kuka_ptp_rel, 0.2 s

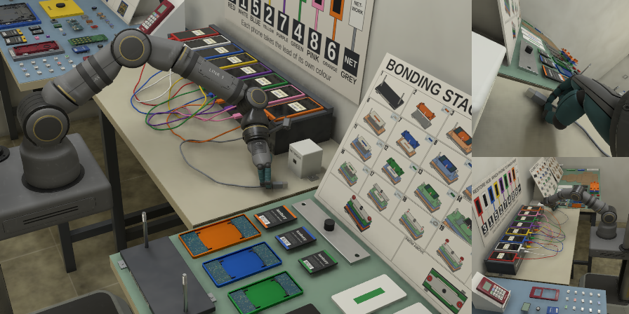R joints 1 50 -26 76 -36 63 125, 493 -306 2, 5 -31 -95, -53 -82 23, 0, tips 14 32 90, 16 44 92, 5 37 54. Torso joints 473. Base. Camera -120 -1254 802, 41 74 -54, 88 -47 2

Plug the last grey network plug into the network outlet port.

PTP_REL {A1 2.27, A2 -4.20, A3 2.11, A4 2.07, A5 2.36, A6 -2.14, A7 -4.82}
GRIP(0.4)
SET_middle({middle_x 0.0, middle_y 1.0, middle_z -0.6})
